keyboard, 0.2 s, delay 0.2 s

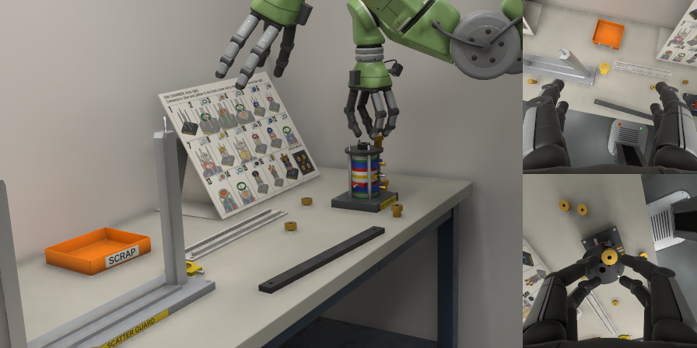R 221 314 1645, 1 100 0, 59 0 -81, 29, tips 18 -22 147, 18 23 146, -18 22 147, -18 -22 147. L -22 130 1252, -43 88 19, 40 0 91, 126, tips 18 74 147, 18 -74 147, -18 -74 147, -18 74 147. Base. Camera 478, -1 23 97, 100 5 0

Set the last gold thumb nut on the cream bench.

R> d1 f1 x7 thumb 0 5 0 index 0 -6 0 middle 0 -6 0 ring 0 5 0
